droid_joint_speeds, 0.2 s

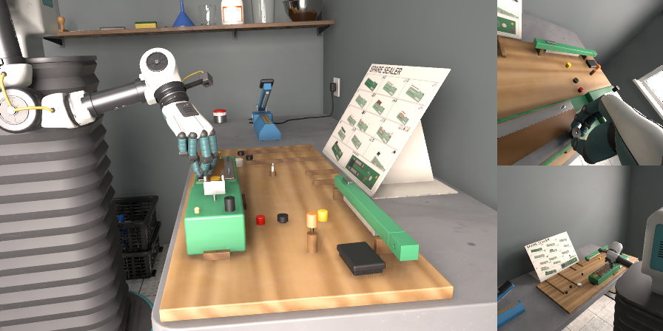R joints 1 7 103 -25 -84 59, 404 -351 92, 0 1 -100, 51 -86 -1, 7, tips 13 34 124, 25 59 125, 6 55 124, -10 41 56, -22 42 51. Torso joints 397. Base. Camera 378 -1151 315, 15 95 -27, 99 -17 -5

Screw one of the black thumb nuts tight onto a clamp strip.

[0.63, -0.24, -0.82, -0.58, -1.03, 1.75, 1.00, -0.030, -0.110, 0.050, 0.013, 0.065, 0.029, 0.002, 0.047, 0.029, 0.000, 0.000, 0.000, 0.000, 0.000, 0.000, 0.000, 0.000, 0.000, 0.00]
